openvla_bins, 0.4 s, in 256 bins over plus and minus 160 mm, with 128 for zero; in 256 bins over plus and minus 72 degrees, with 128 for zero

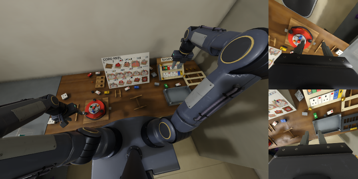R 297 -162 639, 0 50 87, 100 1 -1, 31. L -377 171 574, 0 49 87, -84 46 -27, 60. Base. Camera 1589, 0 -50 -87

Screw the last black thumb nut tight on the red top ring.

127 128 128 128 128 128 72 128 132 114 128 128 128 140 128 128 128
